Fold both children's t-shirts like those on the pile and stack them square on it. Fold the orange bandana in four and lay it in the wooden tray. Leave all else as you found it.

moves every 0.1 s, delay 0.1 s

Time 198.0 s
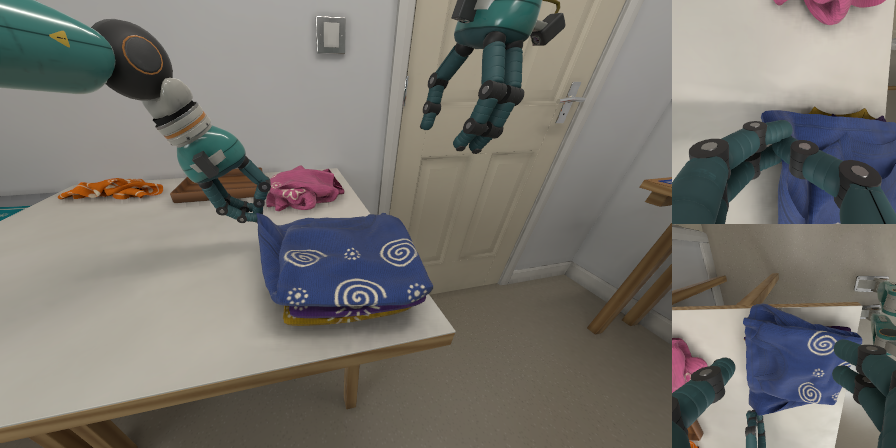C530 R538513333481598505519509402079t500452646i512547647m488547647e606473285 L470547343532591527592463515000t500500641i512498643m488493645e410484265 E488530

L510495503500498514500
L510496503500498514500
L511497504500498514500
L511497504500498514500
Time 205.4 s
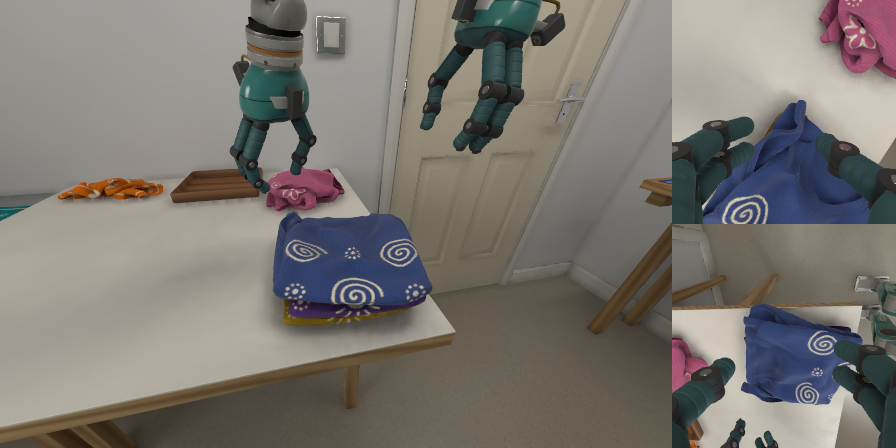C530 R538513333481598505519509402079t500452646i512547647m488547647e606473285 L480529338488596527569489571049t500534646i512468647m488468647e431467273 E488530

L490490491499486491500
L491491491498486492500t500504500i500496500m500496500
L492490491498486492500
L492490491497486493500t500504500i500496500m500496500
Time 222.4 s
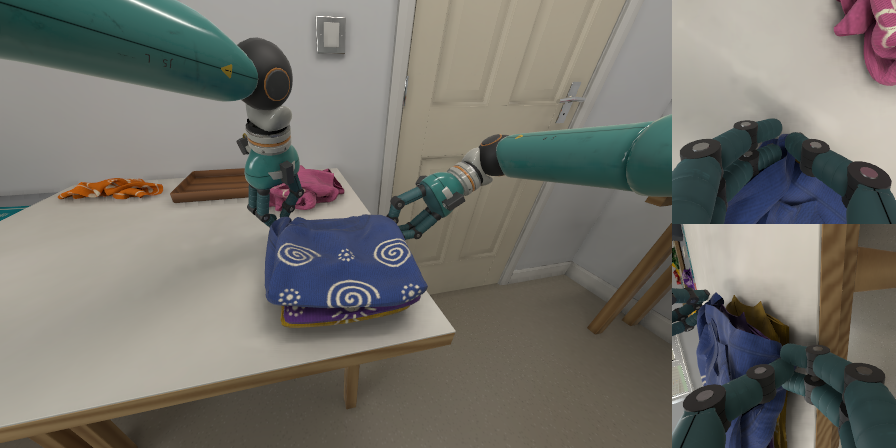C530 R528562349418555484554583511000t500497641i512507645m488505644e580508287 L477554348494596529569483570003t500510645i512490646m488491647e436483273 E488530

Rt500499503i500499502m500499502 L500501500t500496500i500504500m500505500
Lt500499502m500503501
Rt500499503i500499502m500499502 Lt500501503i500501502m500502502
Rt500503501i500496500m500496500 Lt500498501i500503501m500504500
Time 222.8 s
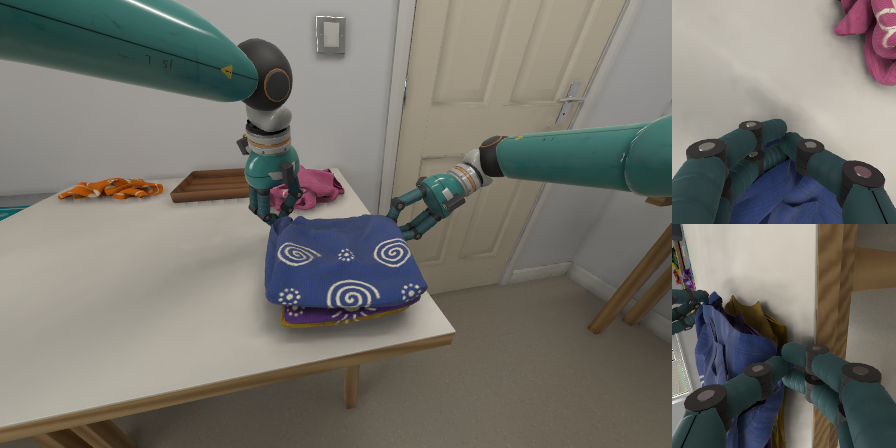C530 R528562349418556484554583511000t500494645i512506647m488506647e580508287 L477554348494596529569483570000t500506645i512494646m488495647e436483273 E488530

Rt500505500i500495500m500495500 Lt500496500i500504500m500505500
Ri500495500m500495500 Lt500495500i500505500
R501499500t500512494i500491496m500490496 L500499500t500490495i500508496m500509496
R501497501t500522486i500482490m500481490 L500496500t500479488i500517491m500518490
R501494501t500529480i500476486m500476486 L499494500t500471480i500523486m500525485
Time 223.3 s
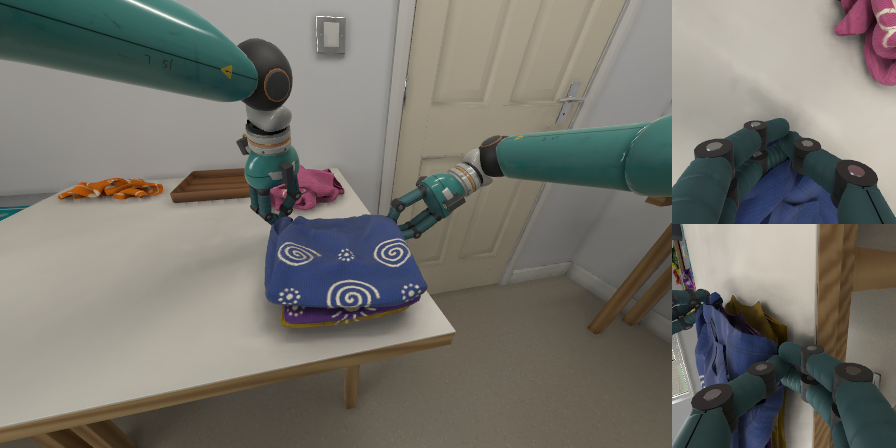C530 R528562349418556484554583511000t500496646i512504648m488503648e580508287 L477554348494596529569483570000t500504646i512496647m488497648e436483273 E488530

R500491501t500527482 L499492500t500473482m500524486
R500491500i500479488 L499491499t500475483i500521488m500522487
R501492500t500523484 L499491499
R501493501 L498493500
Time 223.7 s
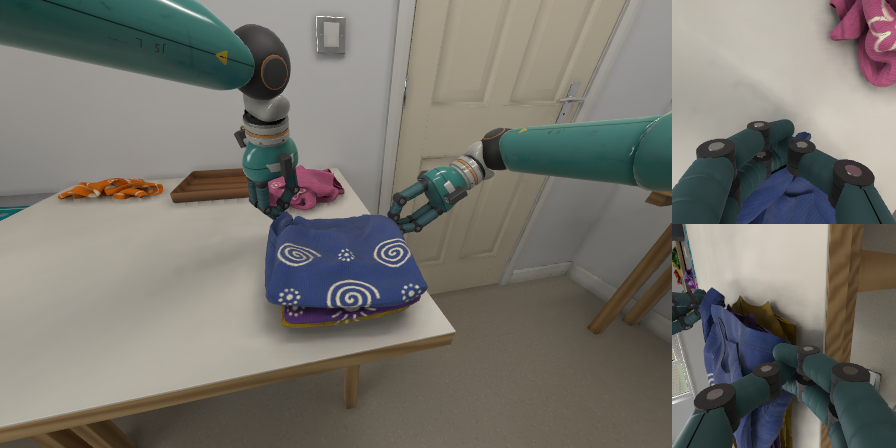C530 R528558349419556484554583511000t500501643i512500645m488499646e583507286 L477550348494596529569483570000t500499643i512500645m488501646e434480273 E488530

R501493501m500481488 L499494500i500519489
R500495500 L500496500
Rt500494502i500504501m500505501
R500500500 L500500500
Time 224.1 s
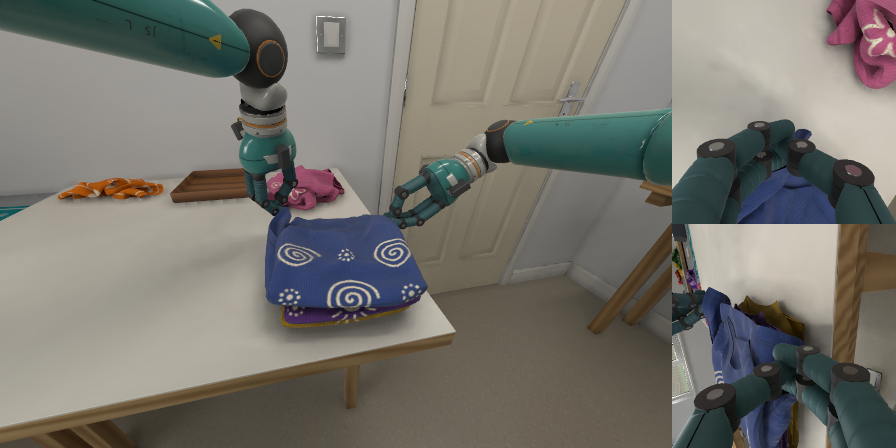C530 R529556349419556484554583511000t500501643i512500645m488499645e584506286 L476548348494596529569483570000t500499643i512500645m488501646e434479273 E488530

Rt500494502i500504501m500505501
Rt500497500m500502500
Ri500501500
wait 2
Rt500498500i500501500
hold
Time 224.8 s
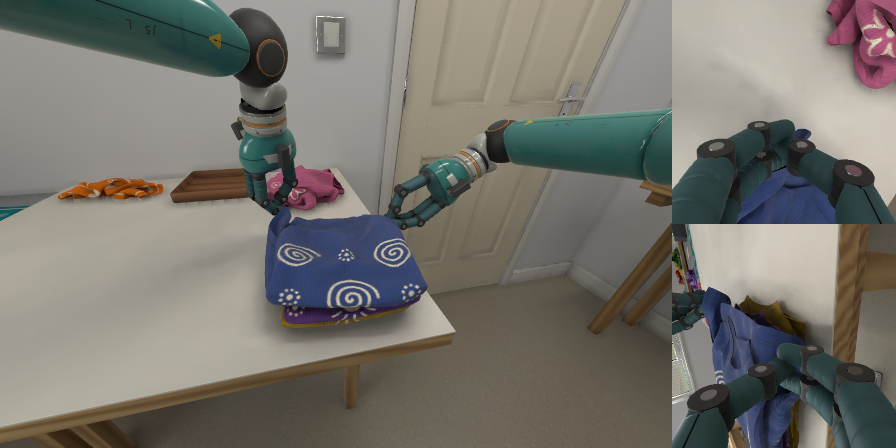C530 R529556349418556484554583511000t500498643i512503646m488502646e584506286 L476548348494596529569483570000t500499643i512500645m488501646e434479273 E488530

hold
Rt500498501
hold
Rt500497501i500502501m500503501
hold
hold
hold
Rm500504501
Rt500497501i500503501
Rt500496500
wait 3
Rt500507497i500494497m500494497
Rt500518491i500486493m500486493
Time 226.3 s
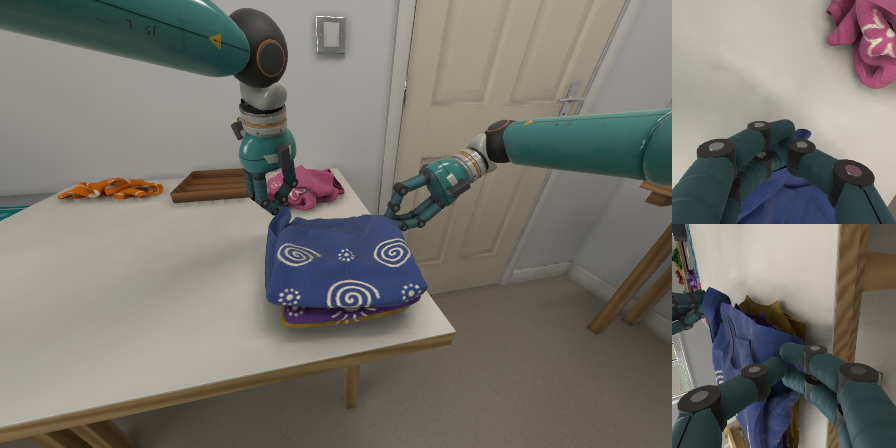C530 R529556349418556484554583511000t500493643i512505646m488506646e584506286 L476548348494596529569483570000t500499643i512500645m488501646e434479273 E488530

Rt500524486i500480489m500480489
Rt500520488i500483491m500483491 Lt500479486i500518490m500519489
R501499500t500508494i500492495m500492495 Lt500488492i500510494m500510494
Rt500491502i500507501m500507501 L500499499t500501499i500499499m500498499
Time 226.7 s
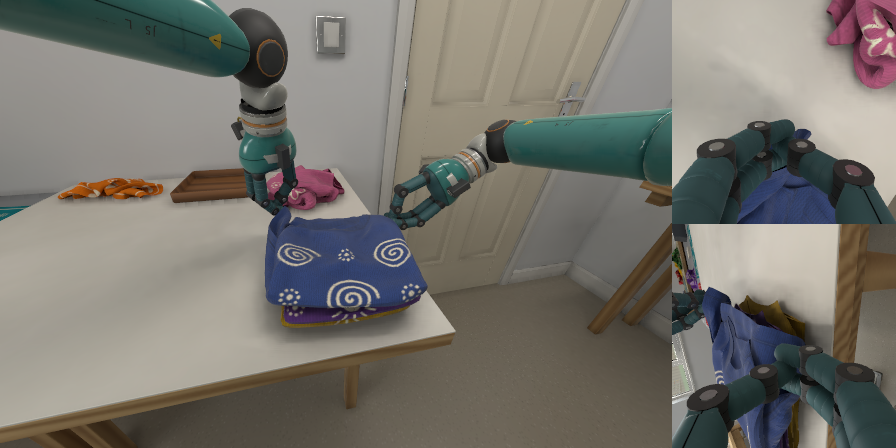C530 R529556349418556484554583511000t500500640i512501645m488501644e584506286 L476548348494596529569483570000t500500644i512500645m488501646e434479273 E488530

R502499500t500482504i500514503m500514503 Lt500513502i500488501m500487501
R502499499t500483504i500514503m500514503 Lt500509502i500493501m500492501
R502499499t500486503i500512502m500512502 L500499500t500514502i500489501m500488501
R502499500t500492502i500508501m500508501 Lt500507501i500494501m500494501
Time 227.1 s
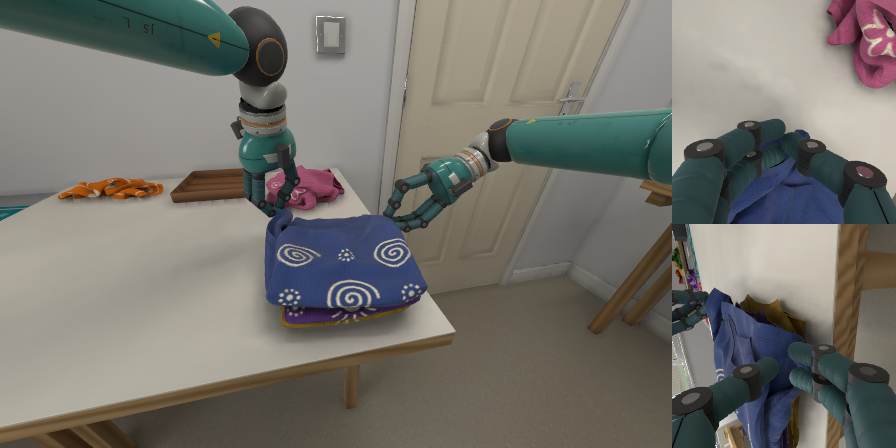C530 R530555349418556484554583511014t500483644i512515647m488515647e585506286 L476548347494596529569483570002t500510645i512491646m488491646e433479273 E488530

R502498500t500496501i500505500 Lt500508500i500492500m500492500
Rt500496501i500504500m500504500
R502499499i500503499 L500499499t500506500i500494500m500494500
Rt500496500i500504499m500504499 Lt500505500i500495500m500494500
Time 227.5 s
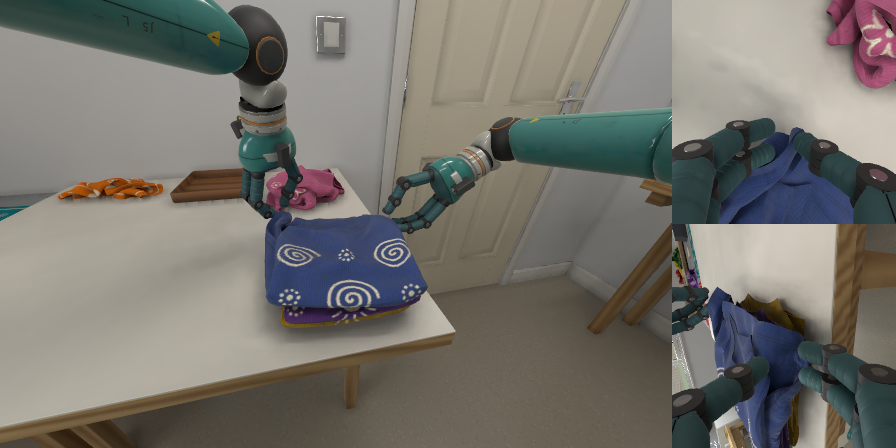C530 R530555349418556484554583511024t500479645i512520647m488520647e586506286 L476548347494596529569483570016t500517645i512484646m488485647e433479273 E488530

R501499500 L500499500t500504500i500496500m500495500
R501499500i500502500 Li500497500
Rm500501500
Rt500501500m500499500
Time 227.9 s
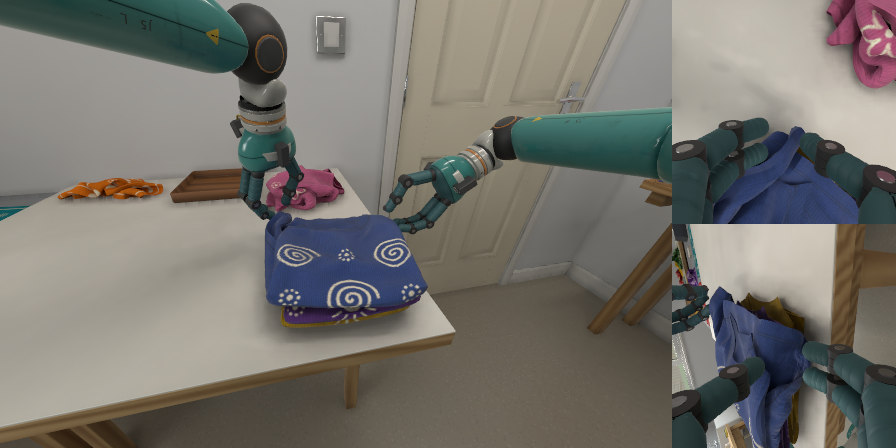C530 R531554349418556484554583511029t500476645i512523647m488522647e587506286 L476547347494596529569483570026t500522645i512479646m488479647e433479273 E488530

Ri500499500m500499500
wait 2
R503497500500500498500t500500501i500501500 L501500499500500499500
R506494500501500497500t500498501m500502500 L501501499500500497500t500501500
R508493500501500497500 L501502500499501496500
R509493500501500496500t500498500i500502500m500502500 L501504500499501496500i500499500m500499500
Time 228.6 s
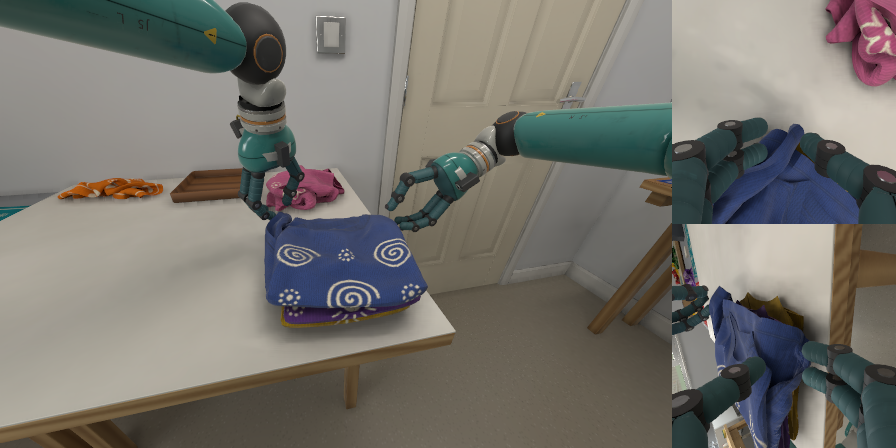C530 R532553349420558484556582512029t500476646i512523647m488522647e589506285 L477547347496596529569482570026t500522645i512479646m488479647e432479273 E488530

R510491501501500495500 L501506500499500496500t500501500
R511489501501500495500t500498500i500502500m500502500 L501507500499500496500
R511488501501500495500i500502500 L501508500499501496500
R511489501501500495500t500498500i500502500m500502500 L501509500499501497500
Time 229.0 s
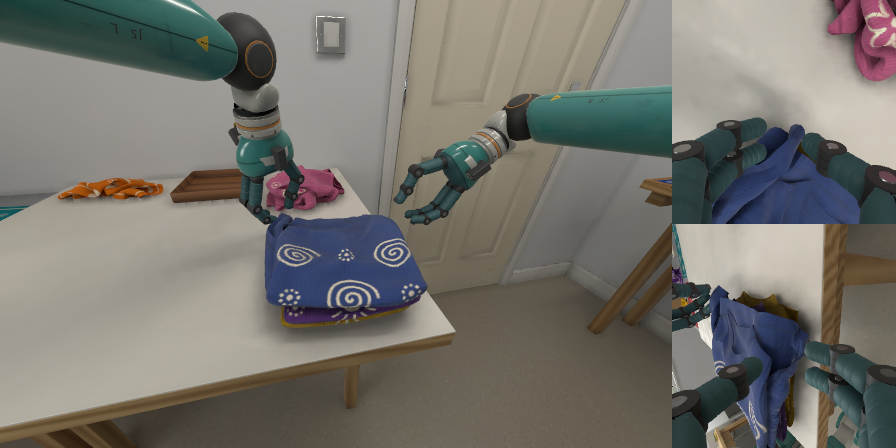C530 R537548349425564485563577513034t500474646i512525647m488525647e594502285 L477550347503596527568479570028t500523645i512478646m488478647e431482272 E488530

R510490501501500495500 L500511500
R509491501501499496500t500498500i500502500m500502500 L501511500500500499500
R508492501501500497500 L501511500
R506494501500500497500 L501511500
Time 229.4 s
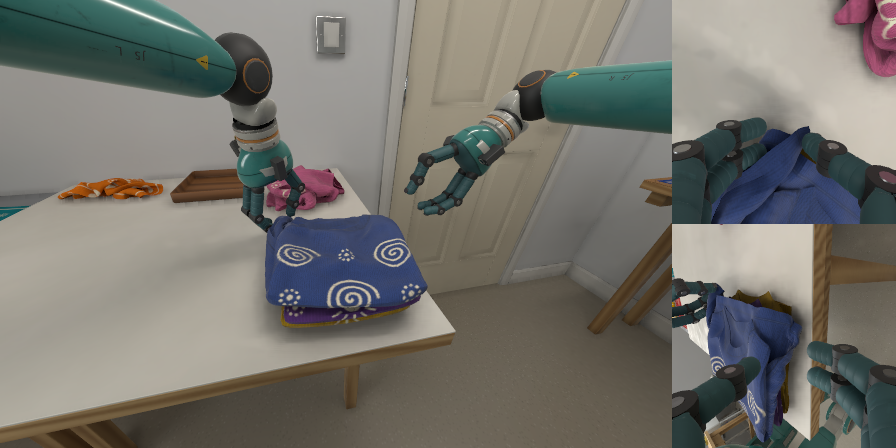C530 R541545349429569486567573514037t500472646i512527647m488526647e597499285 L477554347505596526568477570028t500523645i512478646m488479646e431484272 E488530

Lm500498501
L501502500
hold
hold
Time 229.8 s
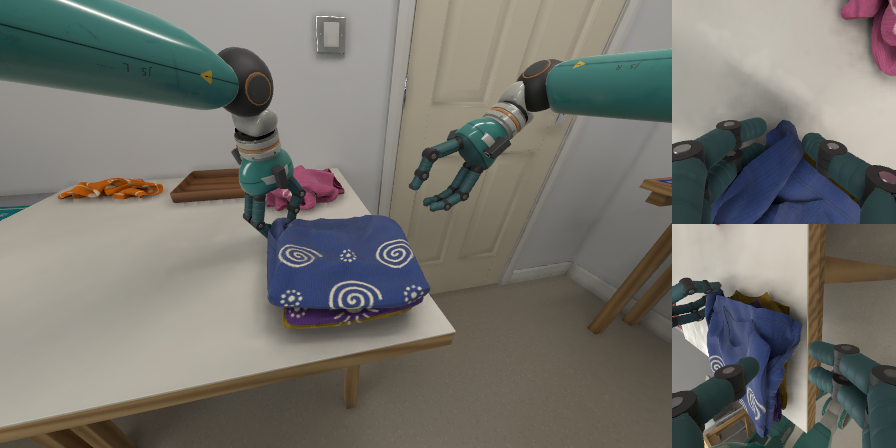C530 R543543350431571486569571514039t500471646i512528647m488528647e598498285 L478557347505596526568477570028t500523645i512478646m488478647e432485272 E488530

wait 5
Lt500497499i500502499m500503499
Lt500491497i500507498m500508498
Lt500485495i500512497m500512496
L501500500t500485495i500512497m500512496
Lt500485494i500513496m500513496
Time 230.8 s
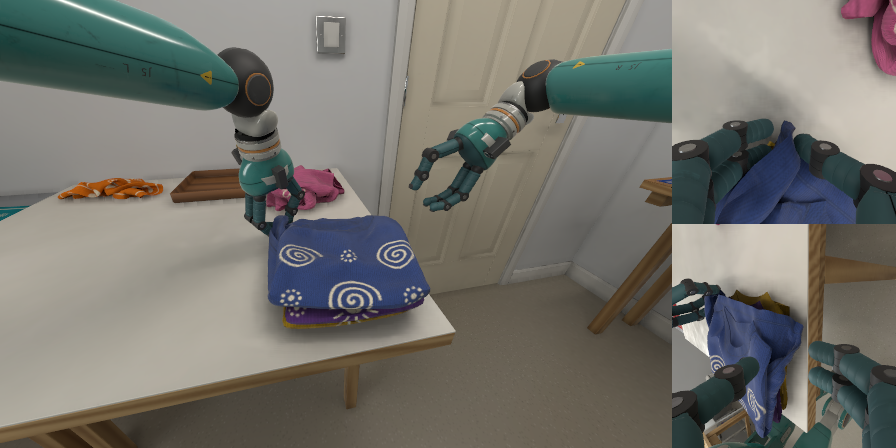C530 R543543350431571486569571514039t500471646i512528647m488528647e598498285 L478557347505596526568477570010t500513642i512486644m488486644e432485272 E488530

Lt500492498i500508498m500508498
L500500500t500498501i500503500m500504500
Lt500501502i500500501m500502501
Li500500501
Lt500502502m500501501
Lt500500501m500502500
Lt500496499i500504499m500505499
Lt500493497i500506498m500507497
Lt500488494i500510496m500511495
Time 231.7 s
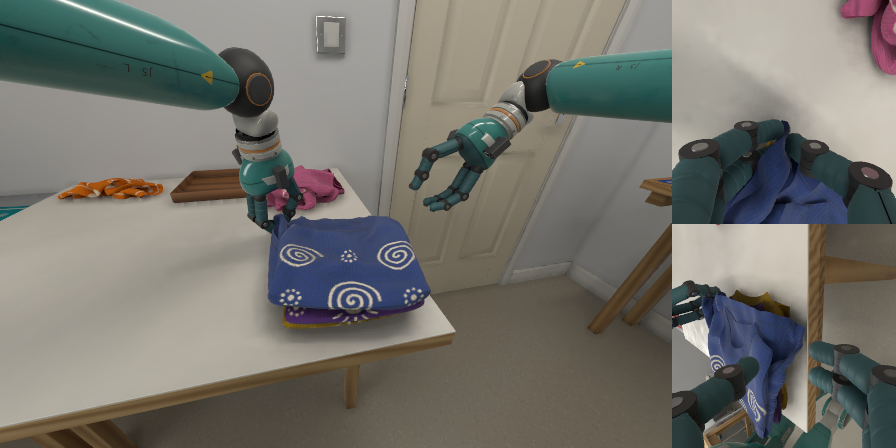C530 R543543350431571486569571514039t500471646i512528647m488528647e598498285 L478557347505596526568477570000t500507642i512493644m488492645e432485272 E488530

L500501500t500486493i500512495m500513494
Lt500482489i500515493m500517492
Lt500481489i500516493m500517492
Lm500517492
Lt500481489
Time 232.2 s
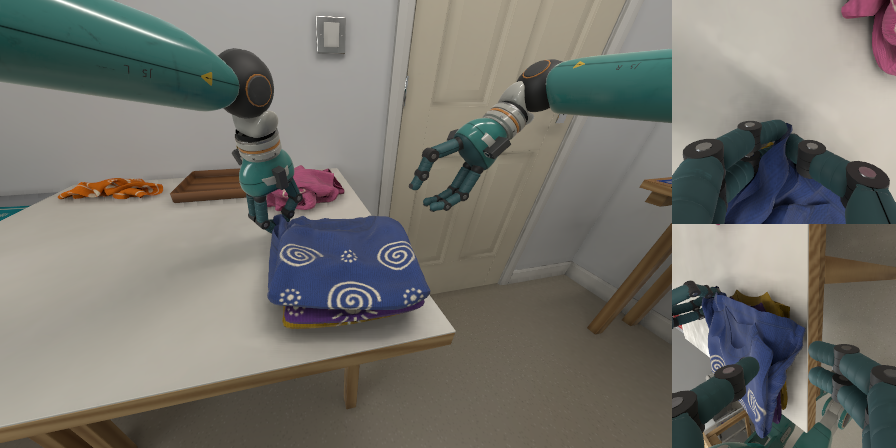C530 R543543350431571486569571514039t500471646i512528647m488528647e598498285 L478557347505596526568477570000t500505642i512494644m488493644e432486272 E488530

Li500516492m500518491
hold
L500499500
L500496500
L500492500
L500489499
L500487499
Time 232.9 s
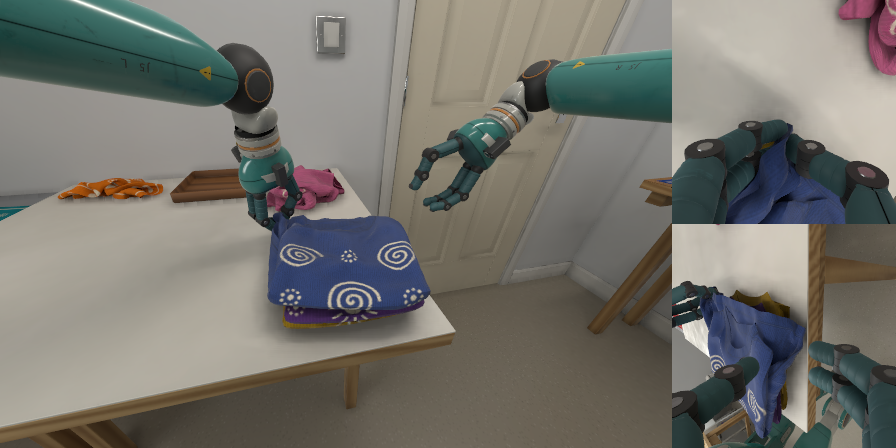C530 R543543350431571486569571514039t500471646i512528647m488528647e598498285 L478555347505596526568477570000t500505642i512495644m488493645e431484272 E488530

L500486499
L500487499
L500489499
L501491500
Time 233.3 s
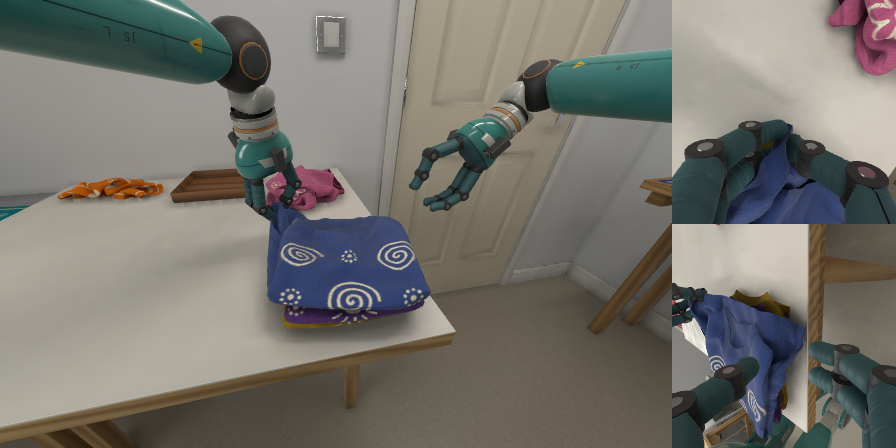C530 R543543350431571486569571514039t500471646i512528647m488528647e598498285 L478549346505596526568477570000t500505642i512495644m488493645e429481272 E488530

L500495500
hold
hold
hold
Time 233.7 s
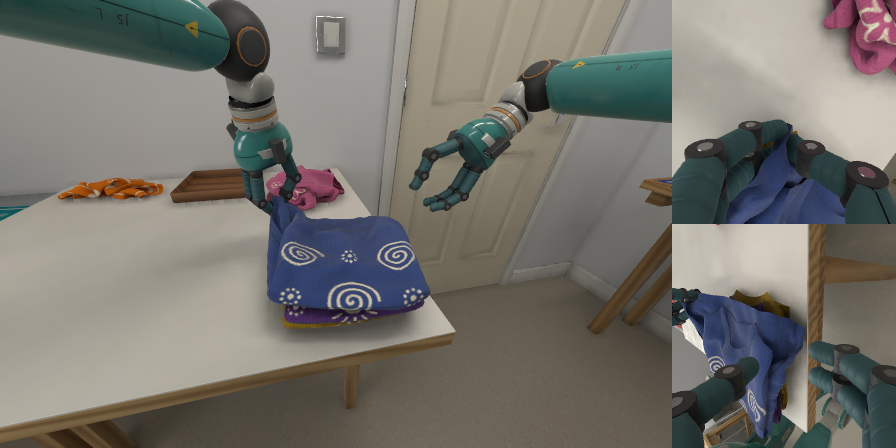C530 R543543350431571486569571514039t500471646i512528647m488528647e598498285 L478547346505596526568477570000t500505642i512495644m488493645e429480272 E488530

L500499500
L501492500500502501500
L502484499500504501500
L503480498500505501500
L503479498500505501500
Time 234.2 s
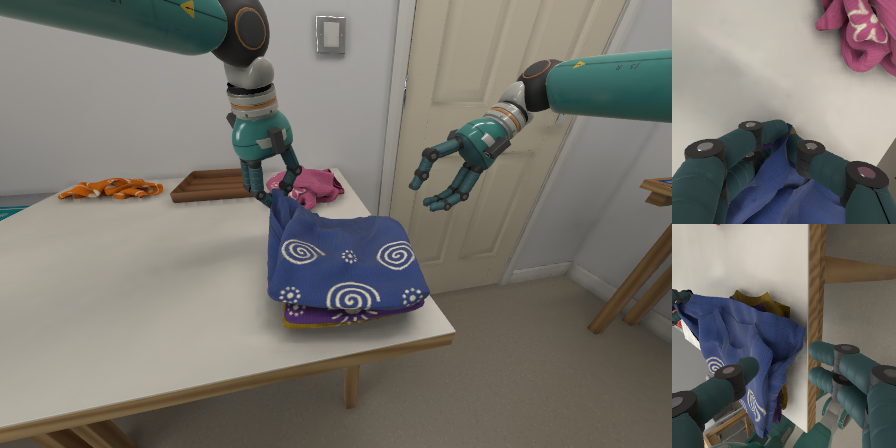C530 R543543350431571486569571514039t500471646i512528647m488528647e598498285 L478542346505596526571478567000t500505642i512495644m488493645e429478272 E488530

L503476499500506502500
L504473498500507502500
L504471498500507502500
L503469498500508502500
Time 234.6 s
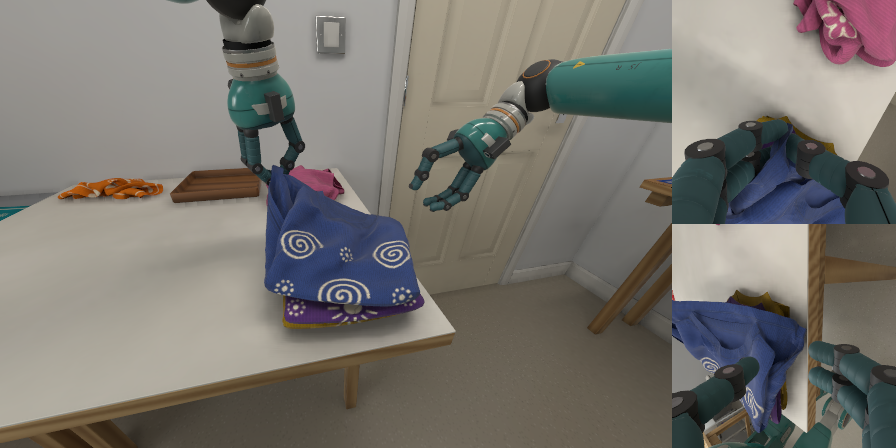C530 R543543350431571486569571514039t500471646i512528647m488528647e598498285 L480531345505596526578480560000t500505642i512495644m488493645e428472273 E488530

L504466497500509502500
L504464497500509502500
L503463497501508501500
L503463497501509501500
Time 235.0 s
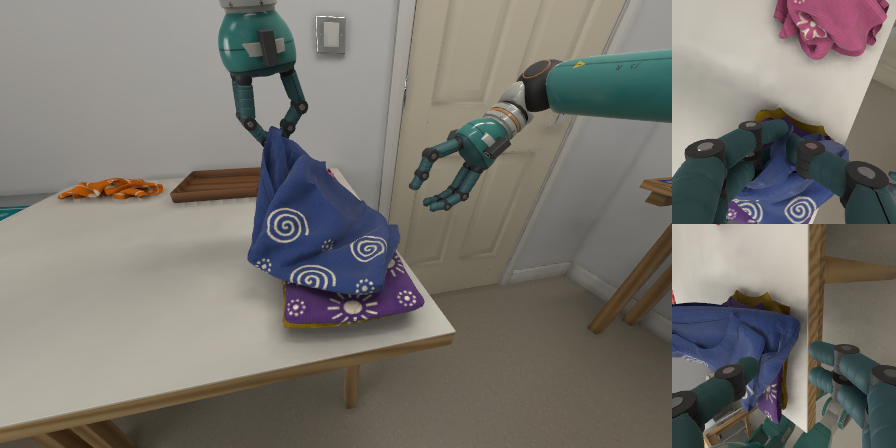C530 R543543350431571486569571514039t500471646i512528647m488528647e598498285 L481516344506596526586482548000t500505642i512495644m488493645e428464273 E488530

L504463497501509501500
L504463497501509501500
L503465497501509501500
L502467498501508500500
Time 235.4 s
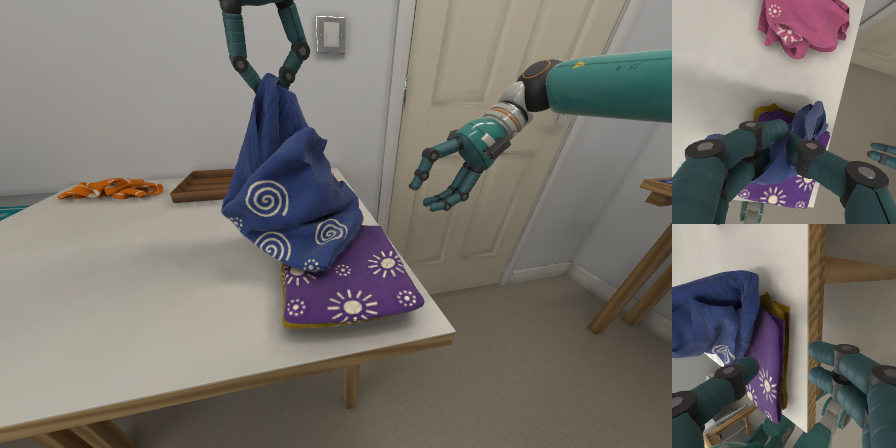C530 R543543350431571486569571514039t500471646i512528647m488528647e598498285 L483500342508596527592482535000t500505642i512495644m488493645e428455272 E488530

L502471498500507500500t500481488
L502473498500506500500
L502475498501506501500
L501477498501506501500
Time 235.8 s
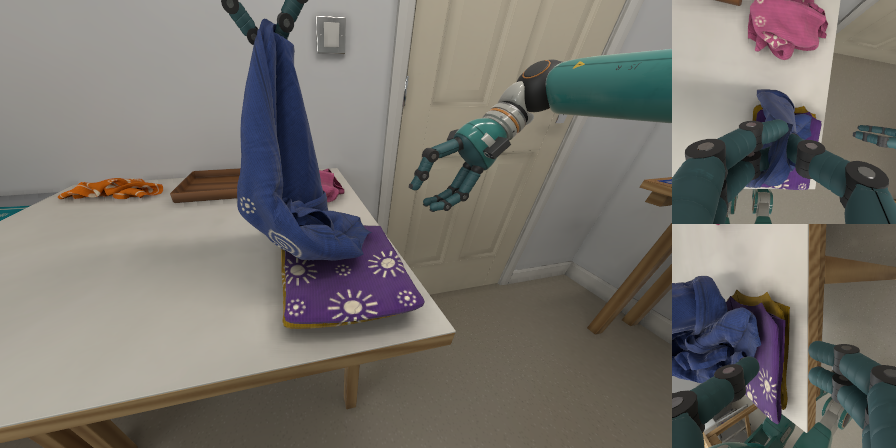C530 R543543350431571486569571514039t500471646i512528647m488528647e598498285 L484487341511596527595482525000t500505642i512495644m488494645e429449271 E488530

L502479499501505500500
L501482499500504500500
L501490499
L501497500
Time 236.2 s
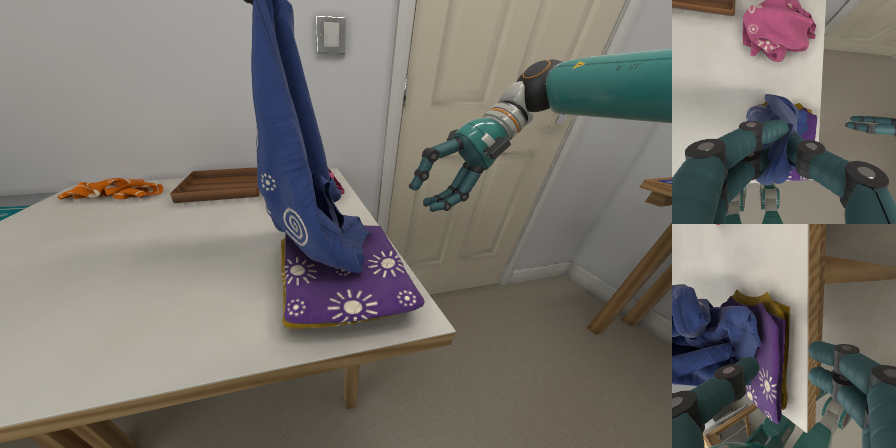C530 R543543350431571486569571514039t500471646i512528647m488528647e598498285 L484478341512595527597483518000t500505642i512495644m488494645e431444270 E488530

hold
hold
hold
hold
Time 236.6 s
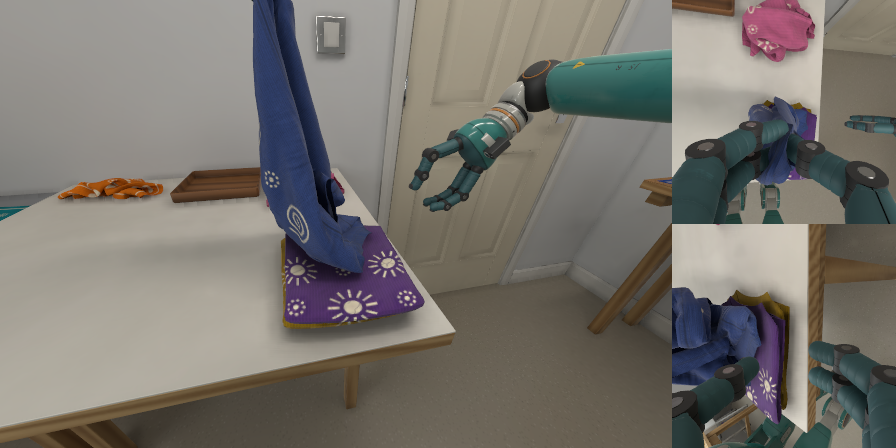C530 R543543350431571486569571514039t500471646i512528647m488528647e598498285 L484478341512596527597483518000t500505642i512495644m488494645e431444270 E488530

L499500500
L499500501
hold
hold
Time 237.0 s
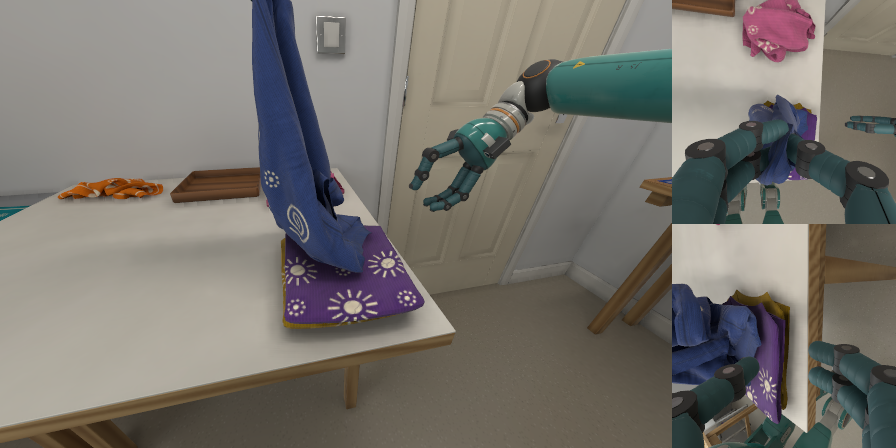C530 R543543350431571486569571514039t500471646i512528647m488528647e598498285 L484478341512596527597483518000t500505642i512495644m488494645e431444270 E488530

hold
hold
hold
hold
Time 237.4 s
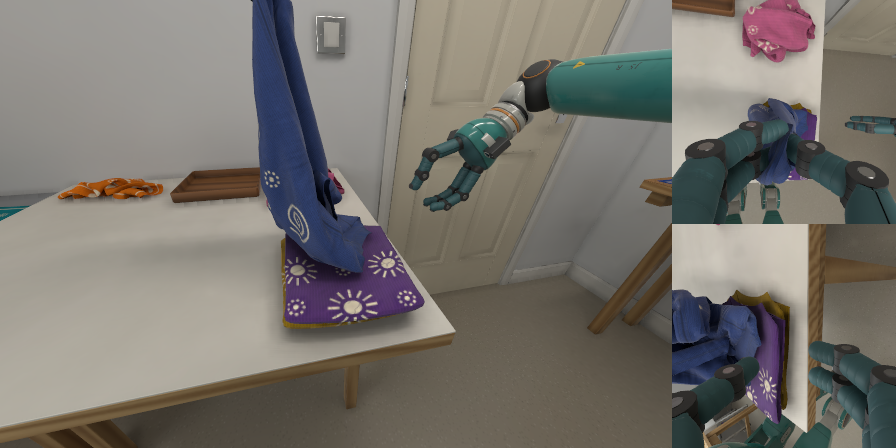C530 R543543350431571486569571514039t500471646i512528647m488528647e598498285 L484478341512596527597483518000t500505642i512495644m488494645e431444270 E488530

hold
hold
hold
R501497499501500500500 L501491498503500501500
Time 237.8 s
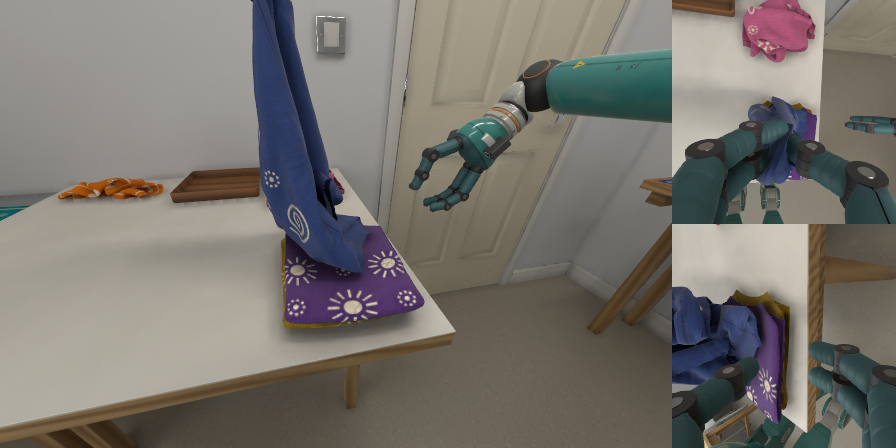C530 R543543350431571486569571514039t500471646i512528647m488528647e598498285 L484478341512596527597483518000t500505642i512495644m488494645e431444270 E488530

R502494497 L502481497506500501500
R502492497501501500500 L503476496507500501500
R502493497501501501500 L503476496507499501500
R502493497502501501500 L503474496507499502500
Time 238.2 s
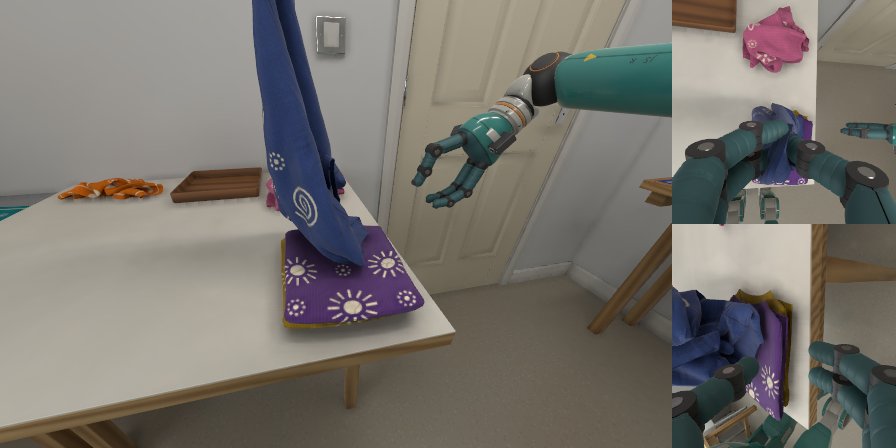C530 R543541349431571487569571515039t500471646i512528647m488528647e600498284 L485470340510593535597483517000t500505642i512495644m488494645e430441268 E488530

R502492497 L503471495508500502500
R503491496501500500500 L502468494509500502500
R503490495502500500500 L502466494510499502500
R503489495502501501500 L502464494511499502500
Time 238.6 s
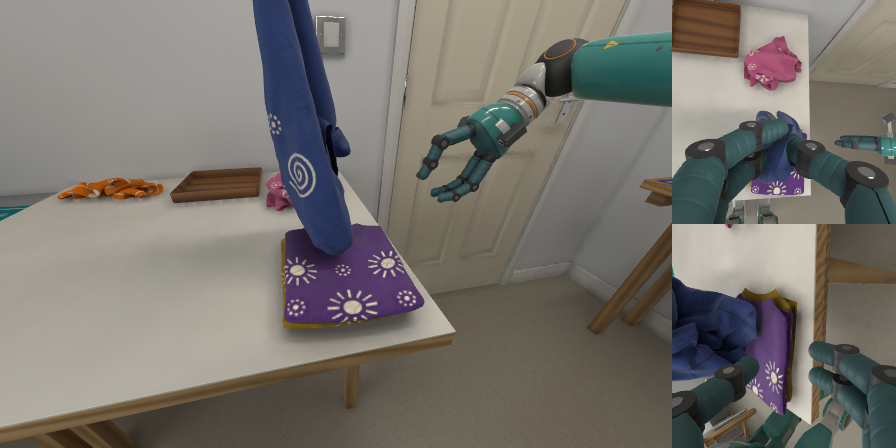C530 R545536347430571490569570516039t500471646i512528647m488528647e605497281 L486455337507587549597483516000t500505642i512495644m488494645e428432264 E488530

R504488496502501501500 L502462494511499502500
R504488496502501501500 L501458493512499502500
R504488496502501501500 L499454493513499502500
R503488495502501500500 L496451493513499502500
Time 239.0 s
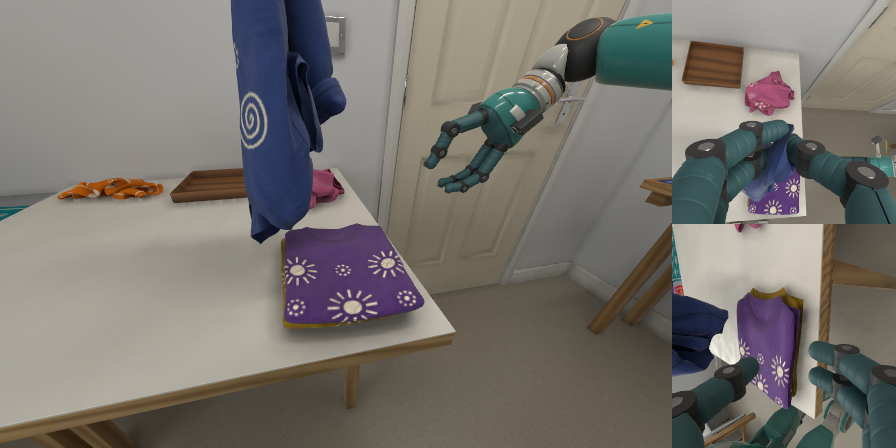C530 R546532345429570493568571517039t500471646i512528647m488528647e609496278 L486439335504578563598483514000t500505642i512495644m488493645e427426261 E488530

R503488494502501500500 L493449493513499502500
R503488495502501501500 L491453492513499501500
R504488496502501501500 L490462492512500501500
R503489496 L489475492511500501500
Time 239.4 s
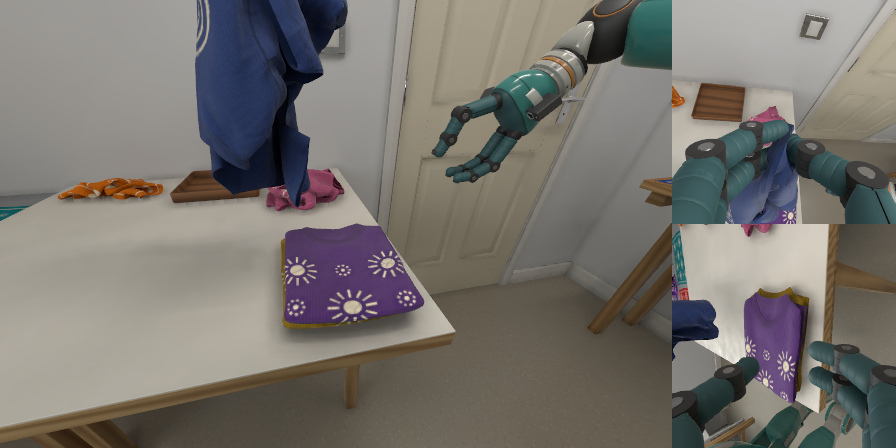C530 R548526343429570497568571518039t500471646i512528647m488528647e614494276 L483418332502564577598482512000t500505642i512495644m488494645e426417255 E488530

R503490496502500500500 L488486492509500501500
R503491496502500501500 L484494492505499501500
R503491497502501501500 L480499492
R502492497 L477500491500500500500
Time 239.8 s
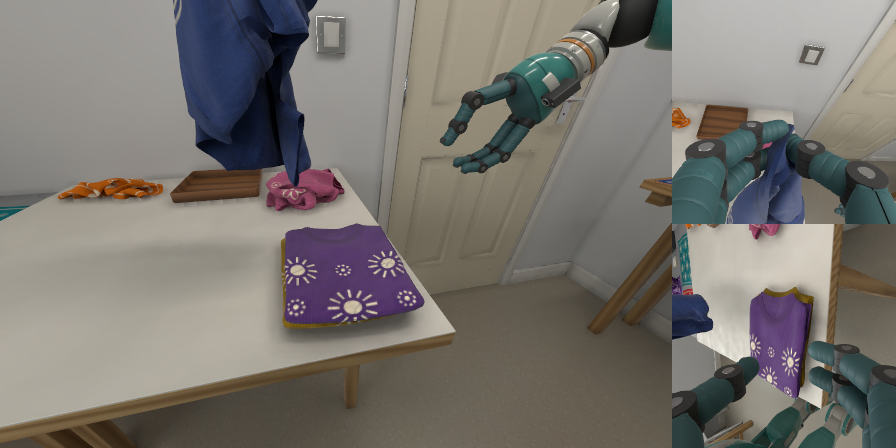C530 R549522341428570499568571520039t500471646i512528647m488528647e617492273 L477412329501555584598482511000t500505642i512495644m488494645e419416250 E488530

R502493497501500500500 L475500491
R502493497 L474501491
R502494498501501500500 L476501492
R501496499 L486500495
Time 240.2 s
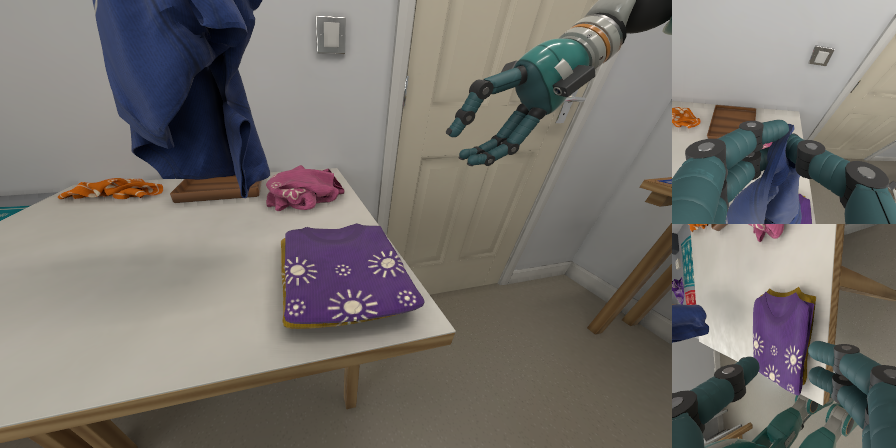C530 R550519340428570501568570521039t500471646i512528647m488528647e619491272 L466412325501555584598482511000t500505642i512495644m488494645e409418246 E488530

hold
hold
hold
hold
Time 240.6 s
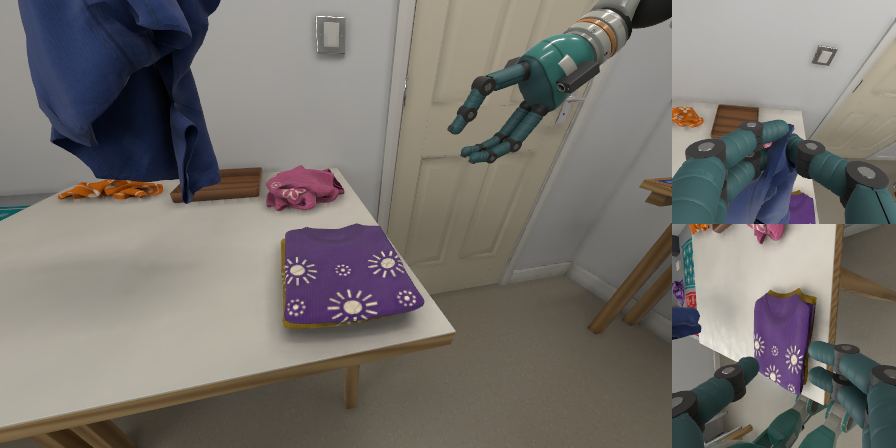C530 R550518340428570502568570521039t500471646i512528647m488528647e620490271 L463412324501555583598482511000t500505642i512495644m488494645e406418244 E488530

hold
hold
L500500500 B500502500
B500506500
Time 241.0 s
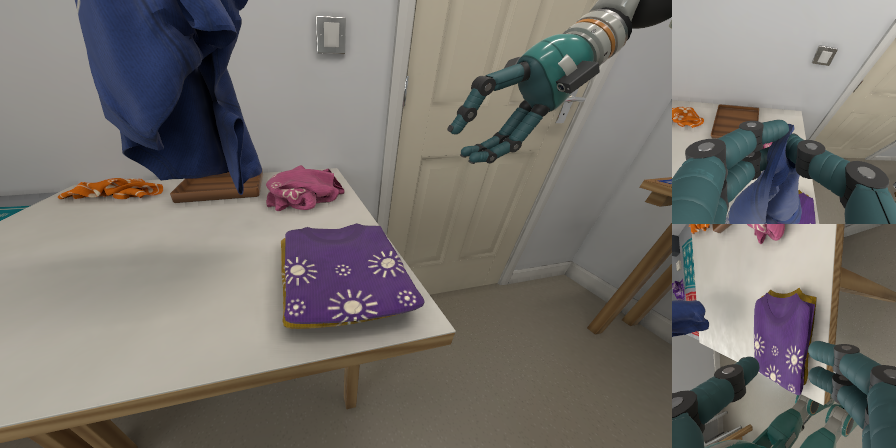C530 R550518340428569502568570521039t500471646i512528647m488528647e620490271 L463412324501555583598482511000t500505642i512495644m488494645e406418244 E488530

B499510500
B499513500
B499517500
B499520500
